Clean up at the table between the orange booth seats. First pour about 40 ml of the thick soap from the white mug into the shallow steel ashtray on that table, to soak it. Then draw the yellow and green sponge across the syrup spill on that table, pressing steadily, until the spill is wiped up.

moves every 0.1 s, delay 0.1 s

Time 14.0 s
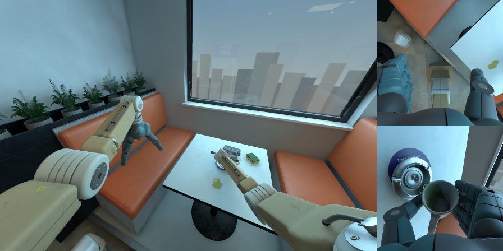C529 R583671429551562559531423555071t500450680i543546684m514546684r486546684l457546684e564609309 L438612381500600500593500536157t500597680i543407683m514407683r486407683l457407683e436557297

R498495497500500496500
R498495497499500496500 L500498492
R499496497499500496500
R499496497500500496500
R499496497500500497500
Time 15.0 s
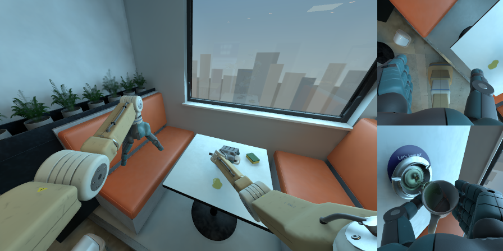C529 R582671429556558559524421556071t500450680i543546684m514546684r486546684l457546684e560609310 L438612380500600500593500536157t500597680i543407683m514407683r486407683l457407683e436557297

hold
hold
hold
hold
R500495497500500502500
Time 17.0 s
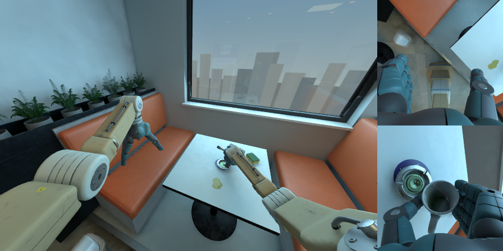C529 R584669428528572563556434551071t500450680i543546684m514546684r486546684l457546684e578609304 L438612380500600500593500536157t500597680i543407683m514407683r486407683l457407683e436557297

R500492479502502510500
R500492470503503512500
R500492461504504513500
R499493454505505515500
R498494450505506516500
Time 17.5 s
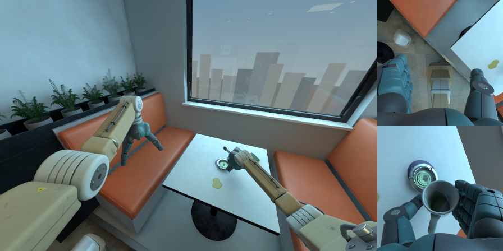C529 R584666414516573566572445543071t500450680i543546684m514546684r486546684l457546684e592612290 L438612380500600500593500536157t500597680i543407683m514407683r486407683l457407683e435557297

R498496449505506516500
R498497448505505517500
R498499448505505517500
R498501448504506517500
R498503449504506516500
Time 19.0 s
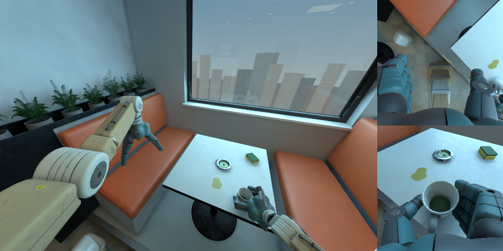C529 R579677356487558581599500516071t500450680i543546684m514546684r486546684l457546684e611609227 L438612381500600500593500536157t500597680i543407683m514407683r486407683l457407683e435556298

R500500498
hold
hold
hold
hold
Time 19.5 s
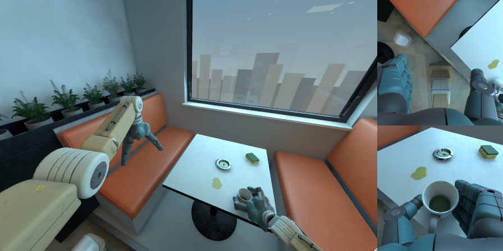C529 R580678356487558581599500516071t500450680i543546684m514546684r486546684l457546684e610610227 L438613381500600500593500536157t500597680i543407683m514407683r486407683l457407683e436556298

hold
hold
hold
hold
hold
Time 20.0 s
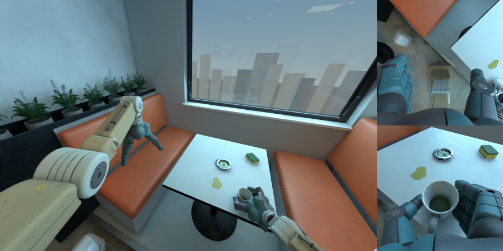C529 R580678356487558581599499516071t500450680i543546684m514546684r486546684l457546684e611610227 L438612381500600500593500536157t500597680i543407683m514407683r486407683l457407683e436556298

R500497498t500519498i500492499m500491499r500491499l500492499
Rt500508500i500497500m500496500r500496500l500497500
Rt500499500i500501500m500501500r500501500l500501500
Rt500499500i500501500m500501500r500501500l500501500
Rt500499500i500502500m500502500r500502500l500502500
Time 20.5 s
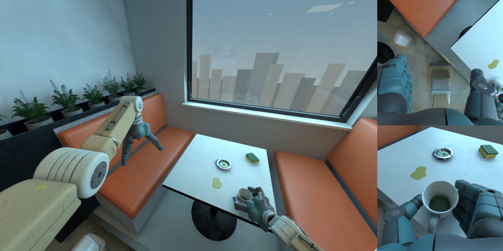C529 R580678356487558580599500516074t500448680i543547684m514547684r486548684l457547684e611609227 L438612381500600500593500536157t500597680i543407683m514407683r486407683l457407683e435556298

Rt500499500i500502500m500502500r500502500l500502500
R500495497t500496500i500505500m500505500r500505500l500505500
R500493494t500490500i500510500m500510500r500512500l500510500
R501491489t500486500i500512500m500512500r500513500l500512500
R503487484t500490500
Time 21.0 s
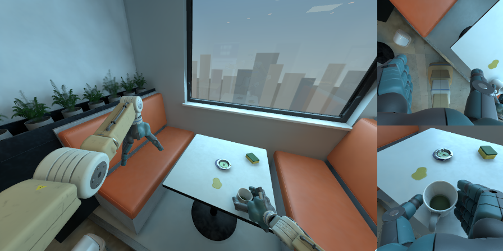C529 R580676354487558580599500516087t500442680i543555684m514555684r486555684l457555684e611609226 L438612381500600500593500536157t500597680i543407683m514407683r486407683l457407683e435556298

R504480479
R504475476
R506471477r500501500 L499498496
R508469482500500499500
R511469495500501498500
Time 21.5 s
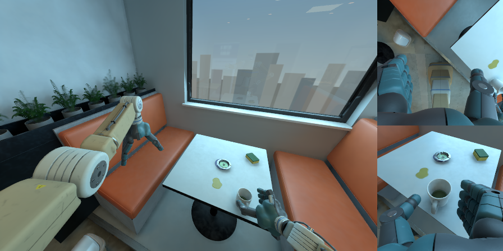C529 R582664343487558580599500516101t500435680i543562684m514562684r486562684l457562684e620596220 L438612381500600500593500536157t500597680i543407683m514407683r486407683l457407683e435556299

R514471509499501498500
R517476524499501497500
R521480536498502495500
R522482543498502495500
R522481545498502495500
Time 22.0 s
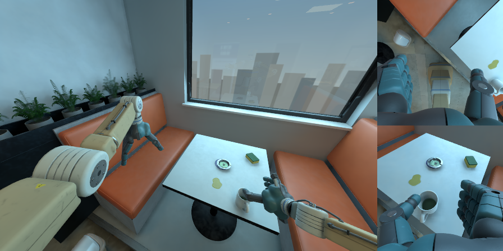C529 R591652355492562578599495514101t500435680i543562684m514562684r486562684l457562684e635577236 L438612382500600500593500536157t500597680i543407683m514407683r486407683l457407683e435555298

R523482544498502495500
R522482544498502495500
R522482544498502494500
R522482544497502494500
R522482544497502495500
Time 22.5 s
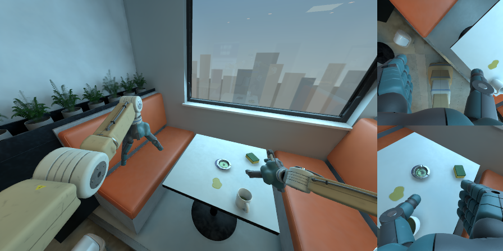C529 R604644380501566575598486511101t500435680i543562684m514562684r486562684l457562684e638568259 L437612381500600500593500536157t500597680i543407683m514407683r486407683l457407683e435556298

R522482544498502495500
R522482544498502495500
R522482544498502495500
R522483544498502495500
R521484544498502495500
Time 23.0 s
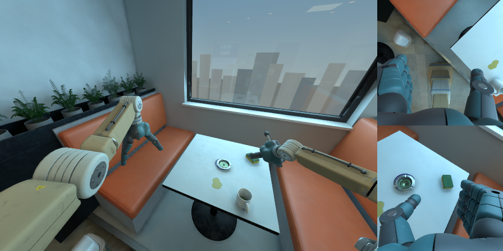C529 R618635405509570571597479509101t500435680i543562684m514562684r486562684l457562684e632573275 L437612381500600500593500536157t500597680i543407683m514407683r486407683l457407683e435556298

R520484544498502495500
R520484543498502494500
R517486537498502495500
R513488529498501496500
R509491519499501497500
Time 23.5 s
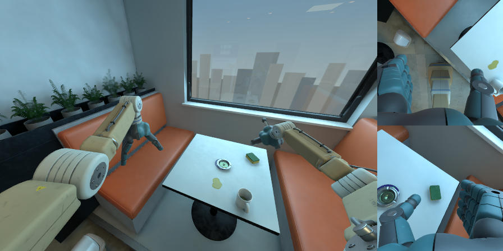C529 R630627428516573566596472508101t500435680i543562684m514562684r486562684l457562684e618579297 L437612381500600500593500536157t500597680i543407683m514407683r486407683l457407683e435557297

R505494510500501497500
R502497503
R500498499
hold
hold
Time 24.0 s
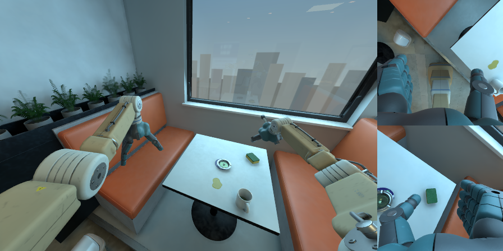C529 R632626433519573566595469507101t500435680i543562684m514562684r486562684l457562684e612579305 L437612381500600500593500536157t500597680i543407683m514407683r486407683l457407683e435557297

hold
R499500497e491505508 L500502493e504490503
R499505497e491510508 L500507493e504496502
R499512497e491516508 L500513493e504502502
R500517498e491520508 L500517494e504506503
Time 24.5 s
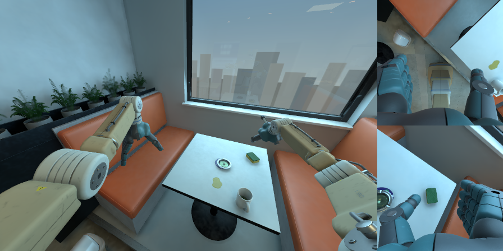C529 R632626433519573566595469507101t500435680i543562684m514562684r486562684l457562684e612578305 L437613381500600500593500536157t500597680i543407683m514407683r486407683l457407683e435556297

R500521498e491524508 L500522494e504510502
R499524497e490525508 L500525494e503512502
R499521497e491523508 L499522493e503511502
R499517497e491521508 L499518493e503509502
R499515497e492520508 L500516494e503507503
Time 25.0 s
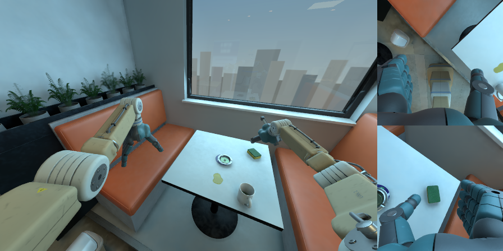C529 R632628433519573566595469507101t500435680i543562684m514562684r486562684l457562684e612579305 L437614380500600500593500536157t500597680i543407683m514407683r486407683l457407683e435557297

R499516497e492521508 L500518494e504507503
R500516498e492521508 L500517494e503508503
R500517498e492521508 L500517494e503509503
R500517498e492521508 L500518494e503510503
R499518497e492522508 L499519494e503510503
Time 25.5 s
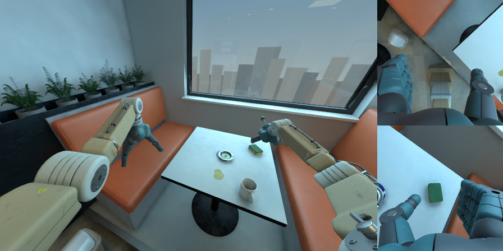C529 R632628433519573566595469507101t500435680i543562684m514562684r486562684l457562684e612579305 L438614380500600500593500536157t500597680i543407683m514407683r486407683l457407683e435557297

R499517497e492521508 L499518494e503510503
R499516497e492521508 L500517494e503509503
R500516498e492521508 L500518494e503510503
R500516498e493521508 L500518494e503510503
R500517498e493521508 L500518495e502511503
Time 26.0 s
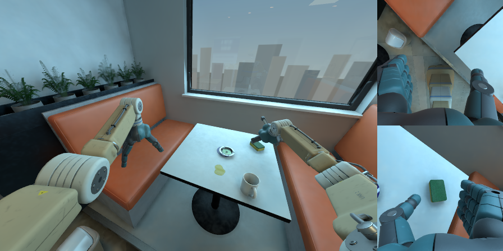C529 R633628432519573566595469507101t500435680i543562684m514562684r486562684l457562684e612579305 L438614380500600500593500536157t500597680i543407683m514407683r486407683l457407683e435558297

R499516497e493521507 L500517495e502511503
R500512497e494519507 L499514495e502509503
R500506498e495515507 L499508495e502504504
hold
hold
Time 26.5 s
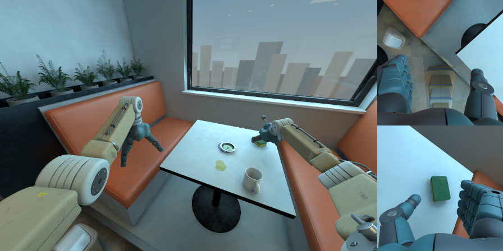C529 R633626432519573566595469507101t500435680i543562684m514562684r486562684l457562684e614578304 L438612379500600500593500536157t500597680i543407683m514407683r486407683l457407683e435560296

L500497495
hold
hold
R502499500t500503500i500498500m500498500r500498500l500498500
R504501503501501500500t500505500i500496500m500496500r500496500l500496500
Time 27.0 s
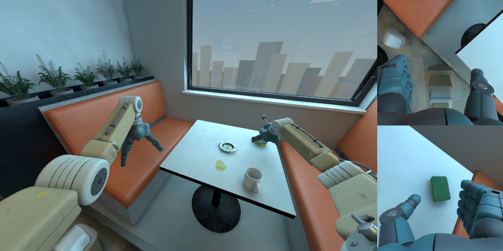C529 R633626432519573566595469507101t500435680i543562684m514562684r486562684l457562684e614578304 L438612379500600500593500536157t500597680i543407683m514407683r486407683l457407683e435560296

R506504507501502501500t500505500
R508508510501502501500t500505500i500496500m500496500r500496500l500496500
R507511512501502500500t500505500i500496500m500496500r500496500l500496500
R504514512501502500500t500505500i500496500m500496500r500496500l500496500
R501512510i500499500m500499500r500499500l500499500
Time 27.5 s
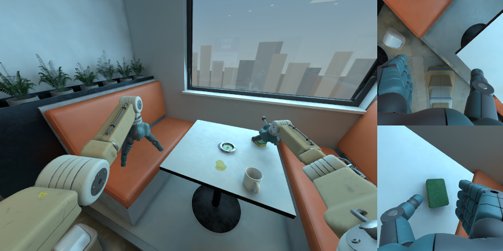C529 R637631438520573566596471504090t500441680i543556684m514556684r486556684l457556684e607578311 L438612379500600500593500536157t500597680i543407683m514407683r486407683l457407683e435560296

R498511507501501499500t500510500i500497500m500497500r500497500l500497500
R496508503t500502500i500499500m500499500r500499500l500499500
R496505500t500507500i500497500m500497500r500497500l500497500
R497501498t500497500i500499500m500499500r500499500l500499500
R497499496t500497500
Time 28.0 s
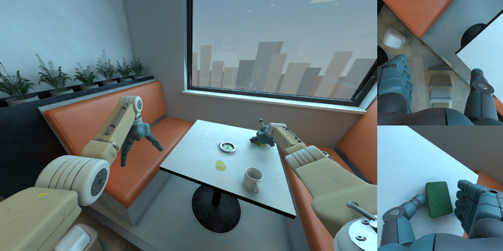C529 R637638443520572566595470503081t500447680i543553684m514553684r486553684l457553684e597576320 L438612379500600500593500536157t500597680i543407683m514407683r486407683l457407683e435561296

hold
Rt500496500
Rt500495500
hold
Rt500502501i500498500m500498500r500498500l500498500
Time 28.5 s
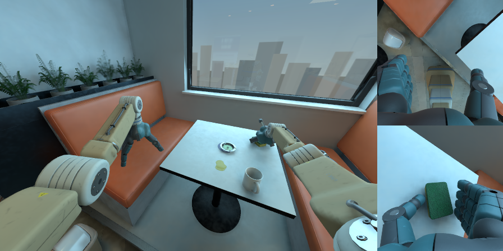C529 R637638444521572566595470503082t500446680i543553684m514553684r486553684l457553684e595575321 L438612379500600500593500536157t500597680i543407683m514407683r486407683l457407683e435560296

Rt500509501i500492500m500492500r500492500l500492500
Rt500512500i500488500m500488500r500488500l500488500
Rt500512500i500488500m500488500r500488500l500488500
Rt500502499i500499499m500499499r500499499l500499499
Rt500510498i500496499m500496499r500496499l500496499
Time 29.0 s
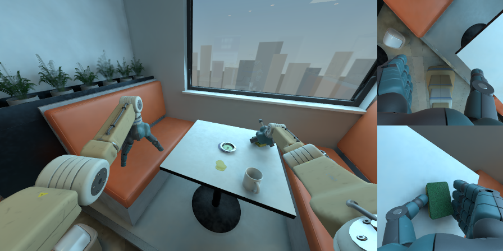C529 R637638443521572566595470503062t500455681i543542684m514542684r486542684l457542684e595575321 L438612379500600500593500536157t500597680i543407683m514407683r486407683l457407683e435560296

Rt500519496i500492499m500492499r500492499l500492499
Rt500523494i500489498m500489498r500489498l500489498
Rt500520495i500490498m500490498r500490498l500490498
Rt500513497i500492499m500492499r500492499l500492499
Rt500505500i500495500m500495500r500495500l500495500
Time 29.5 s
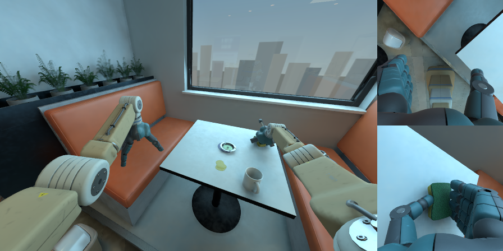C529 R637638443521572566595470503038t500471677i543535682m514535682r486535682l457535682e595576321 L438612379500600500593500536157t500597680i543407683m514407683r486407683l457407683e435560296

Rt500501502
Rt500499502i500498501m500498501
Rt500499501r500498500l500498500
hold
Rt500501500
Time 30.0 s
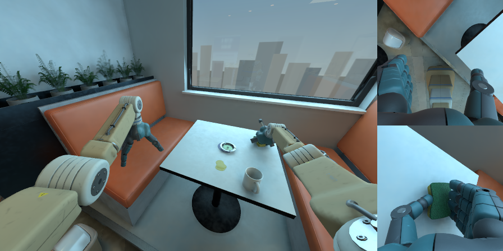C529 R637638443521572566595470503040t500467680i543533683m514533683r486533683l457533683e595576321 L438612379500600500593500536157t500597680i543407683m514407683r486407683l457407683e435560296

Rt500501500i500499500m500499500r500499500l500499500
R497496493t500500501
R496494492500498500500
R494493488501495500500
R489492481501492500500t500501499i500499500m500499500r500499500l500499500
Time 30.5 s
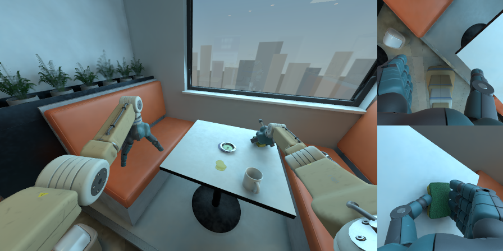C529 R636637443519572566595470505044t500464681i543533683m514533683r486533683l457533683e597576320 L438612379500600500593500536157t500597680i543407683m514407683r486407683l457407683e435560296

R484493474501489501500
R480492471501486501500
R477495469500484501500
R477496470500484501500
R479498473500486501500
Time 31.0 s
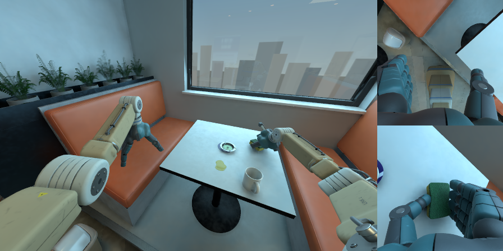C529 R626636430504572569591470527046t500462681i543534684m514534684r486534684l457534684e613583301 L438612379500600500593500536157t500597680i543407683m514407683r486407683l457407683e435560296

R483500477500488501500
R488500483500491501500
R492499489500494500500
R495498494500496500500
hold
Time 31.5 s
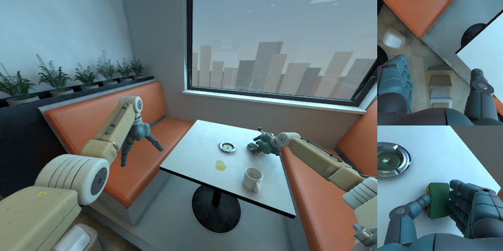C529 R618637421492572569586469542046t500462681i543534684m514534684r486534684l457534684e621581292 L438612379500600500593500536157t500597680i543407683m514407683r486407683l457407683e435560296

hold
hold
R500497498t500502500i500501500m500501500r500501500l500501500
R500496498t500495500i500507500m500507500r500507500l500507500
Rt500487500i500514500m500514500r500514500l500514500
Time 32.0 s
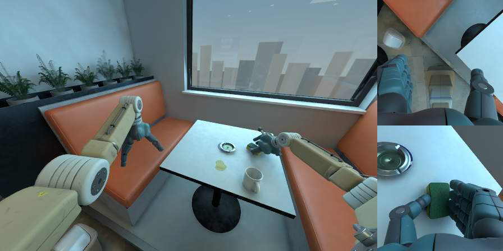C529 R618637421491572569585470543047t500462681i543535684m514535684r486535684l457535684e621581291 L438612379500600500593500536157t500597680i543407683m514407683r486407683l457407683e435560296

R500497498t500485500i500515500m500515500r500515500l500515500
Rt500486500r500513500l500513500
Rr500506500l500506500
R499497498499501499500t500496500
R499497499497501499500
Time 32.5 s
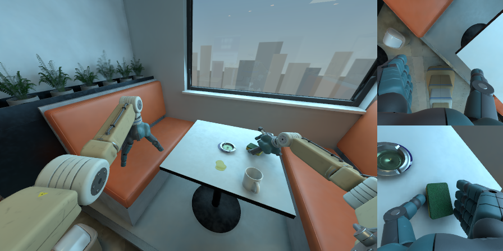C529 R618637421491572569585470543079t500446681i543551684m514551684r486551684l457551684e622581291 L438612379500600500593500536157t500597680i543407683m514407683r486407683l457407683e435560296

R499497500493501499500
R500499500490502498500
R499498501487502496500
R499498501485503496500
R499498501486503496500
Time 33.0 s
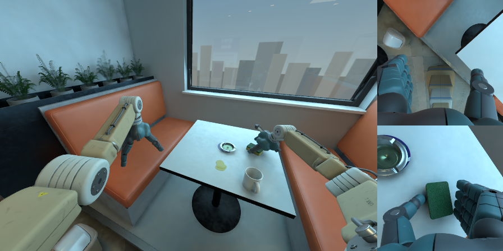C529 R619638422496583555586475545079t500446681i543551684m514551684r486551684l457551684e616581300 L438612379500600500593500536157t500597680i543407683m514407683r486407683l457407683e435560296

R499498500488502496500
R499498498491501497500
R499498498495501498500
R500497498498501499500
hold
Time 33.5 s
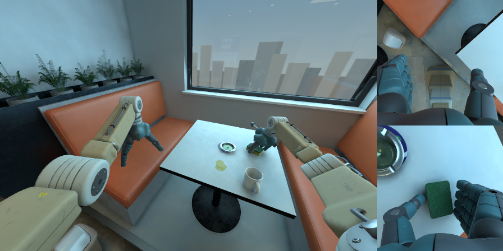C529 R619638422501592540586479546079t500446681i543551684m514551684r486551684l457551684e606578312 L438612379500600500593500536157t500597680i543407683m514407683r486407683l457407683e435560296

hold
R499497497
hold
hold
R500497498t500502500i500497500m500497500r500497500l500497500
